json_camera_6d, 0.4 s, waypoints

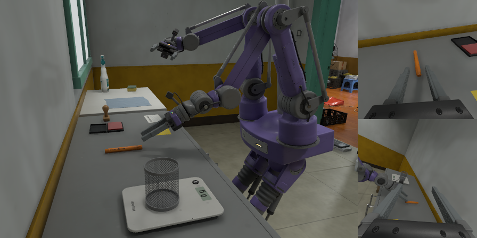R -70 -277 1114, -13 41 -90, -93 -37 -4, 80. L -124 60 954, -86 51 0, -18 -29 94, 42. Camera 1246, 0 -95 -30
{"right": {"position": [-0.070, -0.277, 1.114], "rotation": [0.353, -0.832, -0.429, -0.927, -0.374, -0.036], "gripper": 0.080}, "left": {"position": [-0.124, 0.060, 0.954], "rotation": [-0.480, -0.809, -0.340, -0.175, -0.291, 0.941], "gripper": 0.042}}

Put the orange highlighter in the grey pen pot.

{"right": {"position": [-0.070, -0.277, 1.114], "rotation": [0.353, -0.832, -0.429, -0.927, -0.374, -0.037], "gripper": 0.080}, "left": {"position": [-0.148, 0.099, 0.962], "rotation": [-0.480, -0.809, -0.340, -0.175, -0.292, 0.940], "gripper": 0.042}}
